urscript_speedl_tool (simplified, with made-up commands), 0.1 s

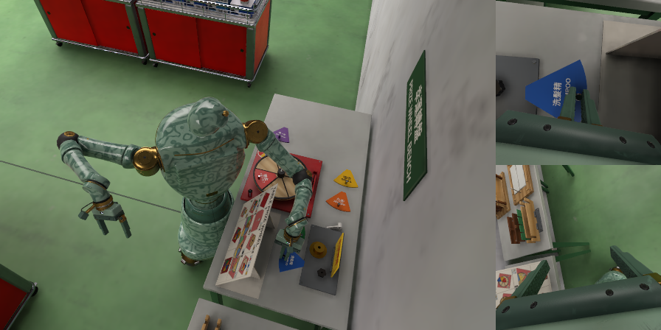R -478 1219 555, 21 84 -50, -89 38 26, 110. L 186 1422 544, -16 93 -33, -90 0 43, 11. Base. Camera 1501, 2 81 59, 100 -2 0

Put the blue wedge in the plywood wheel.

right: speedl(in_tool([0.000, 0.000, 0.000, 0.00, 0.00, 0.00]), a=5)
right: rq_move(0)
left: speedl(in_tool([-0.040, -0.115, -0.103, 0.00, 0.00, 0.00]), a=5)
left: rq_move(255)
set_base([0.000, 0.000, 0.00])
